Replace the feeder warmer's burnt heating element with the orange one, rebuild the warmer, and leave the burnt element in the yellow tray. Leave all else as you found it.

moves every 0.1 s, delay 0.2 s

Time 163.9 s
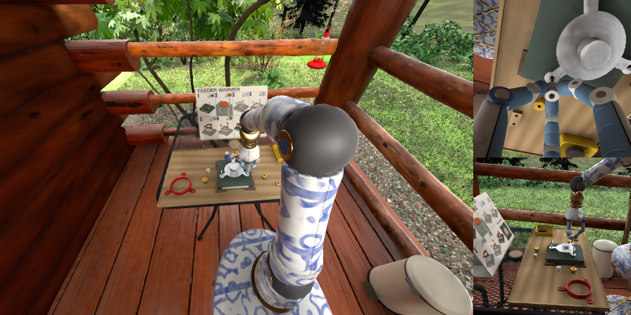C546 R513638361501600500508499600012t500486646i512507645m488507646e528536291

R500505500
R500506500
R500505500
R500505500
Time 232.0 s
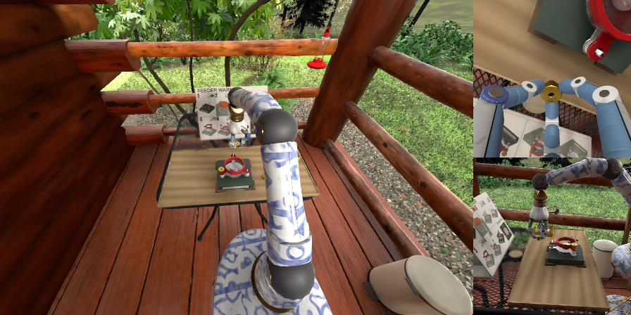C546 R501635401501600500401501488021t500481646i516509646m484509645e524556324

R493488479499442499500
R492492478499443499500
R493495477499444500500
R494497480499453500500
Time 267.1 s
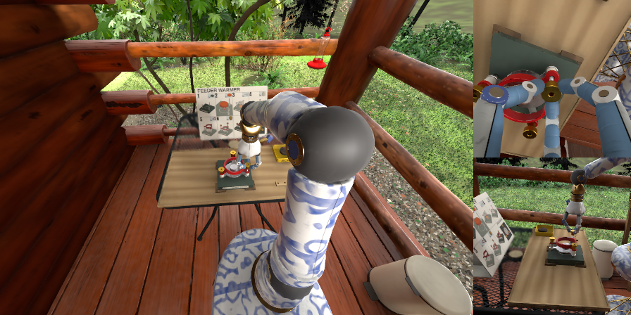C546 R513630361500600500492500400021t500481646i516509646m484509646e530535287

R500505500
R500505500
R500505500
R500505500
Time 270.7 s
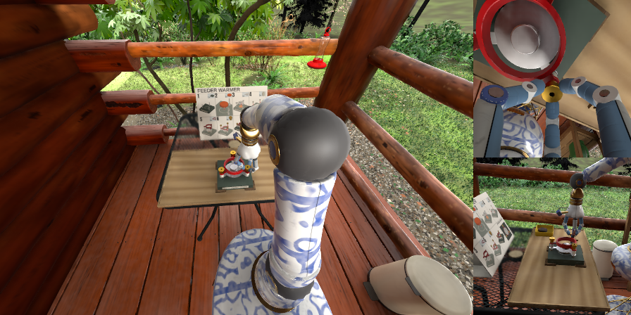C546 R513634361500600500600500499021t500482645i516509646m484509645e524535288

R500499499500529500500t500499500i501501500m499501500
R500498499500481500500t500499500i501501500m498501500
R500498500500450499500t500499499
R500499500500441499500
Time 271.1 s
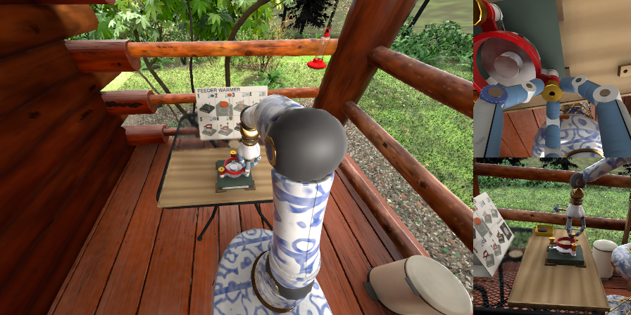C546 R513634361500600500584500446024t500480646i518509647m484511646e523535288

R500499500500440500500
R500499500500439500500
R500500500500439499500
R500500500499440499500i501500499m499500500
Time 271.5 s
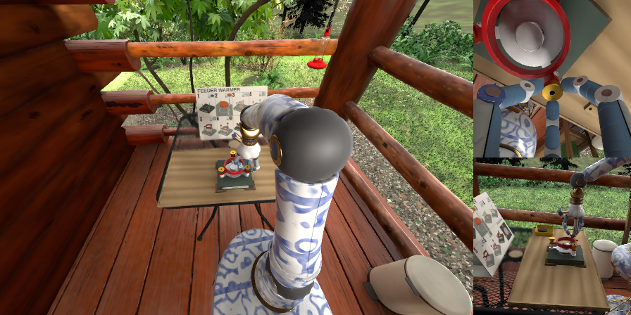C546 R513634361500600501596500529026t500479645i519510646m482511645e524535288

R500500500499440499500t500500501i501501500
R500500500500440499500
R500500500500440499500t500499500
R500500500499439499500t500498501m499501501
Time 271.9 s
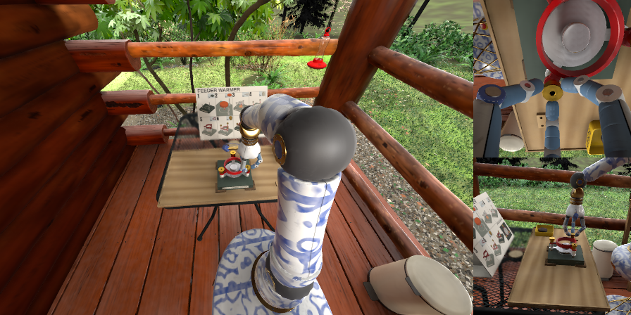C546 R513634361501600500537499593027t500479645i519510646m482511646e525535288

R500500500499439499500i501501500
R500500500499440500500m499501501
R500499500499440500500t500499500m499500500
R500500500500440499500t500499500m499500500
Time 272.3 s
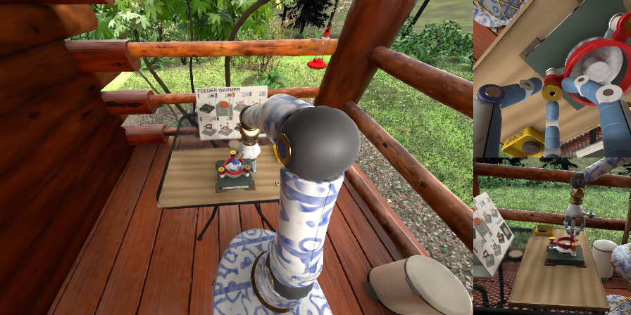C546 R513634361501600500450500587029t500477646i520511646m481512646e527535288

R500500500500440499500
R500500500500439499500
R500500500500439499500
R500500500500440499500
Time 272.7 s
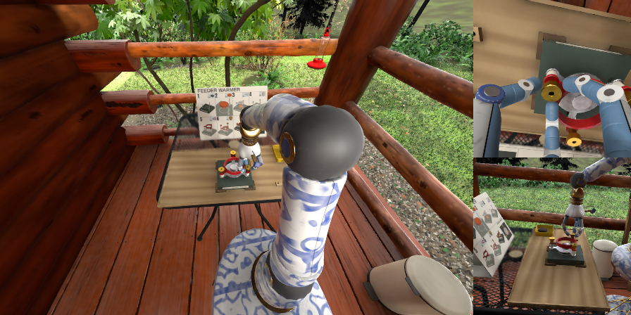C546 R513634361501600500401500515031t500476646i520512646m480512646e528535289

R500500500499440499500
R500501500499440499500
R500501500500440499500t500504500i497498500m504498500
R501500500500440499500
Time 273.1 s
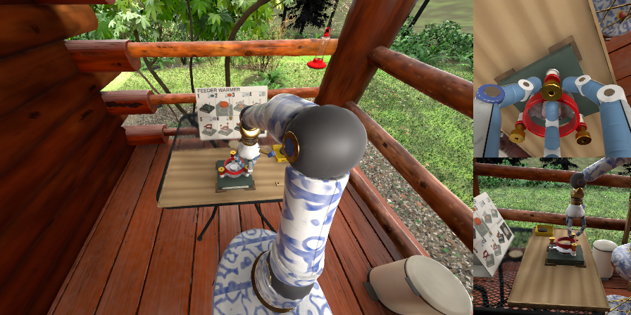C546 R513634361501600500435501424031t500476646i520512646m480512646e529535289

R500500500500455500500t500504500i496498500m504498500
R500500500500479500500t500505500i496498500m504497500
Rt500502500m499500500
Rt500502499i498499499m503498498
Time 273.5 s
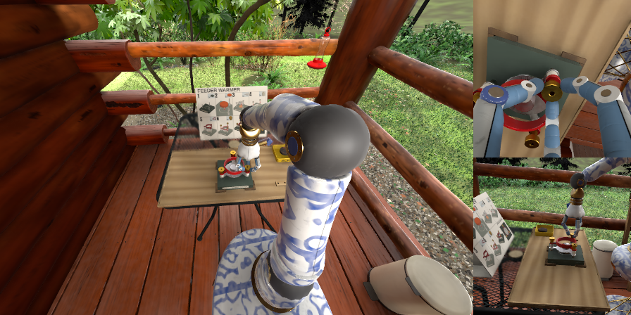C546 R513634361500600500490500400024t500480647i517510646m483510647e530535289

Rt500505497i494496497m508496496
R500500500500516500500t500507497i493495496m511495495
R500500500500540501500m510495496
R500499500500555501500i492496496
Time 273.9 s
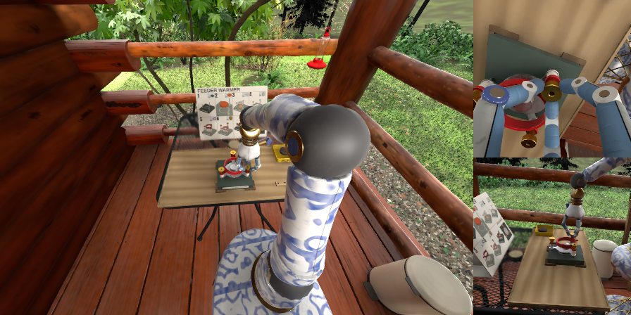C546 R513634361501600501489501401022t500481646i516509646m483510646e530535289

R500499500500560501500t500507496i491496495m509493495
R501500500500561501500t500509496i489495495m510493495
R501499499500560501500m511492494
R500499499500560500500
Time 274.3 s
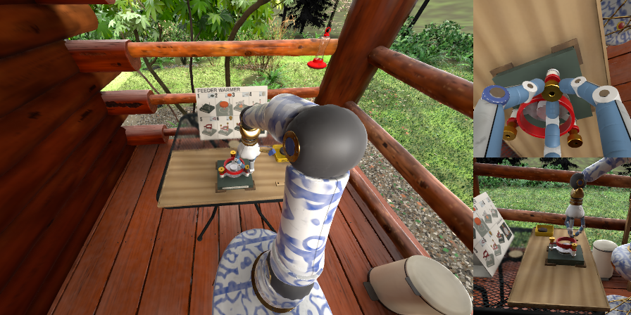C546 R513634361500600500421500439021t500481646i516509646m484510646e529535289

R500499499500561500500i490494495
R500499499500561501500m512493494
R500499499501560501500
R500499499500560501500e494500498
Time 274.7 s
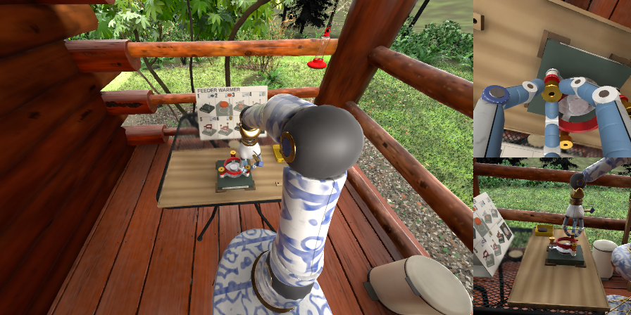C546 R513634361500600500406500534021t500481646i515509646m484509646e528535289

R500499499500560501500
R500499499500560501500
R500499499500561501500
R500499499500561501500
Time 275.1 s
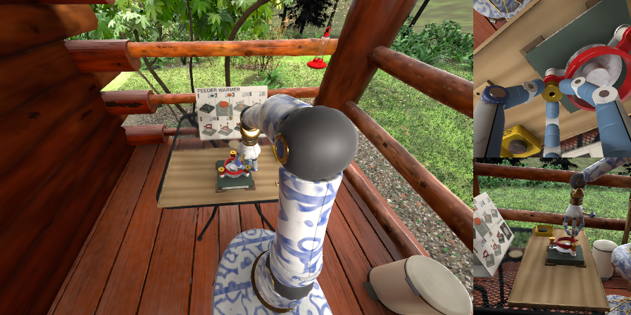C546 R513634361500600500457500590021t500482646i516509646m484510646e526535288

R499499499500560500500
R499499500500560500500
R500499500501561501500
R500499500501561501500
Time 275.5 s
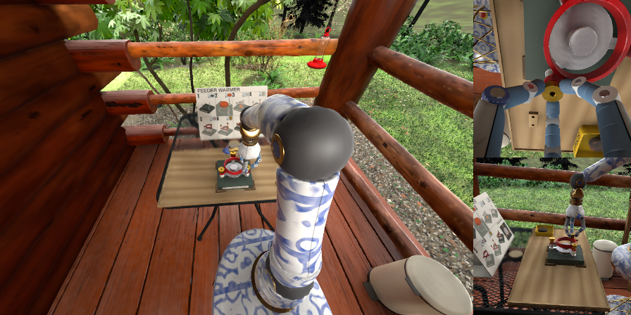C546 R513634361501600500544500590021t500482646i516509646m484510646e525535288

R500499500501560501500
R499499500500560501500i488494494m510491494
R500499500500560501500i489495494
R500499500500560500500t500504499i494497498m505496498
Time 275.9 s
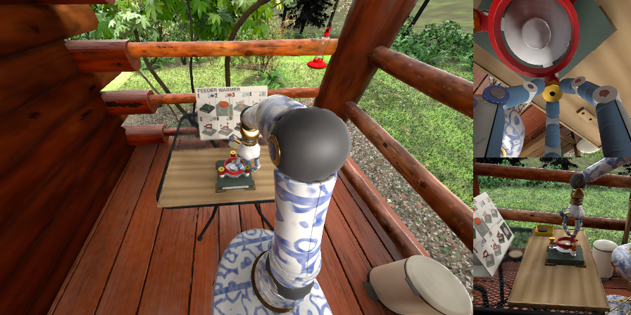C546 R513634361500600500598499521021t500482646i516509646m485510646e524535288

R500499500501560500500t500499500i501500500m500501500
R500499500501530500500
R500498500500482500500t500499500i502501500m499501500
R500498500499450499500t500498500m498501500
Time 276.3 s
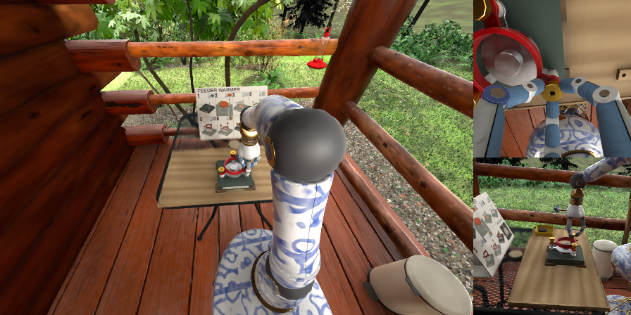C546 R513634361501600501581500442024t500480646i518510646m483511647e522535288

R500499500500440499500t500497500i502501500m498501500
R500500500500439500500
R500500500499440500500m498501500
R500500500499440499500t500499500i501501500
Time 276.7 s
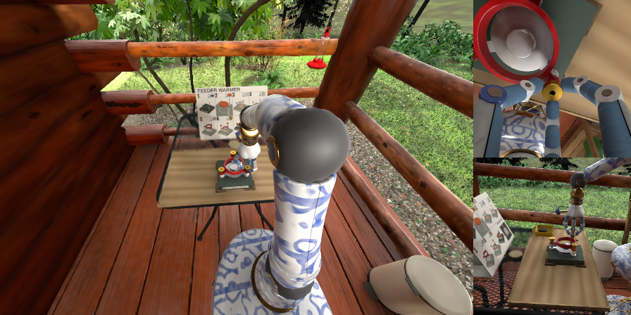C546 R513634361501600501600499507028t500478646i519511646m482512647e523535288

R500500500500440499500m498500500
R501499499500439499500t500499500
R500500500500439499500
R500500500499440499500
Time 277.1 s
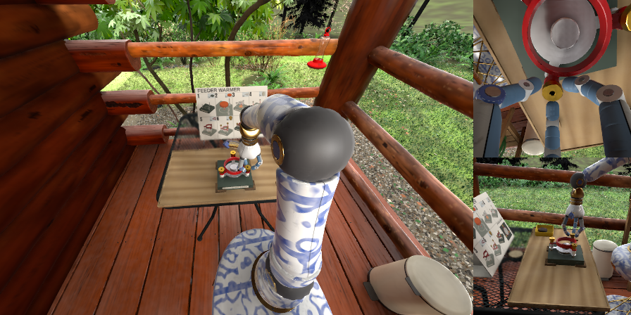C546 R513634361501600501557499582031t500477646i520512647m480512647e525535288

R500500500499440499500
R500500500499440500500
R500500500499440500500
R500500500500440499500
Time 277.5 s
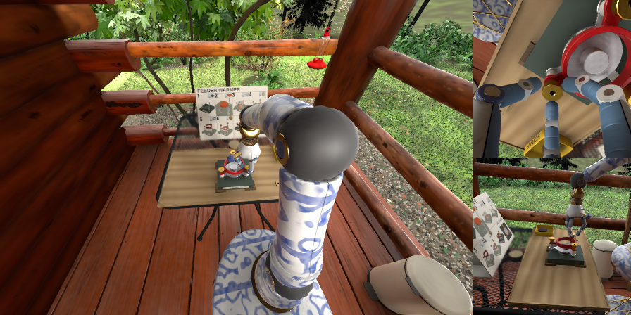C546 R513634361500600500460500592031t500476646i520512647m479512647e526535288

R500500500500440499500
R500499500500440499500
R500500500500439499500
R500500500500439499500
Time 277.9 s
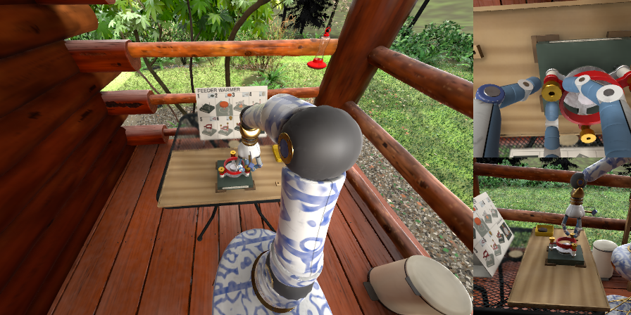C546 R513634361501600500407500537031t500476646i520512647m479512647e527535289

R500500500499440499500
R500500500499440499500
R500501500500440499500m501500500
R500501500500440499500t500505500i496498500m505497500
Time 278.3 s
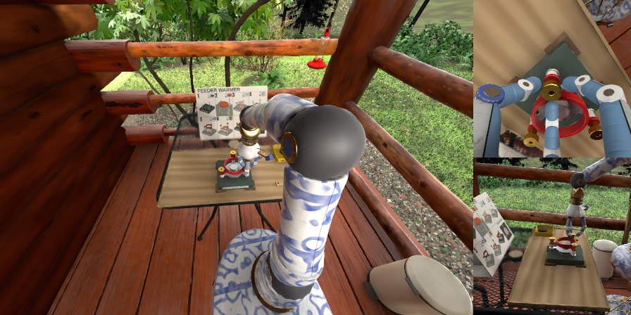C546 R513634361501600500413501450031t500476646i520512647m479512647e528535289

R500500500500440499500
R501500500500455500500i496498500m505497500
R501500500500479500500t500502500i496497500m504498500
Rt500503498i496498498m505498497
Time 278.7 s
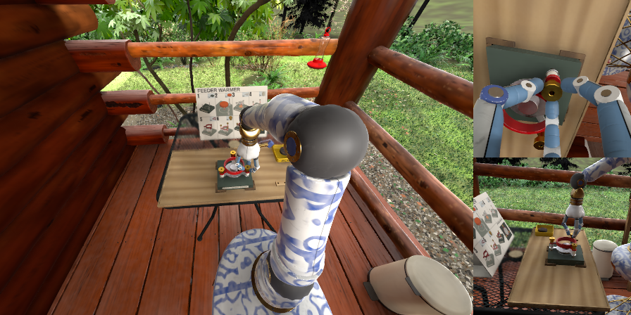C546 R513634361501600501482501402025t500480647i518511647m483510647e530535289

Rt500507497i493496496m509496495
Ri492495496m510495495
R500499500500516500500i493496496
R500499500500540501500
R500499500500555501500t500507497i492496496m510495495
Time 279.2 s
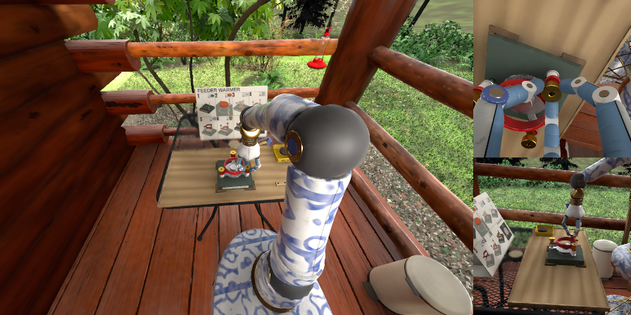C546 R513634361501600501492501400022t500481646i516509646m484509646e530535289

R500499500500560501500t500508497i489496496m510493495
R500499500500560501500i488496495m512492494
R500499499500560501500t500509496
R500499500500561500500i488496494
